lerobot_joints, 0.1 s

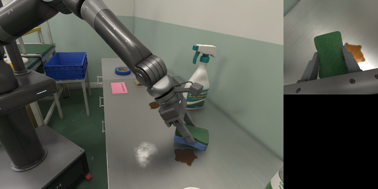R joints -31 57 -32 74 -120 -21 -38, 877 186 48, 64 11 -76, 16 -99 0, 51. Camera 900 -180 359, -42 76 -50, 86 51 5
{"j1.pos": -31.3, "j2.pos": 56.9, "j3.pos": -31.8, "j4.pos": 73.7, "j5.pos": -120.5, "j6.pos": -20.7, "j7.pos": -37.9, "grip.pos": 46}

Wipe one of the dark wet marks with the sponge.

{"j1.pos": -30.0, "j2.pos": 57.8, "j3.pos": -29.9, "j4.pos": 73.9, "j5.pos": -119.3, "j6.pos": -19.0, "j7.pos": -40.1, "grip.pos": 45}
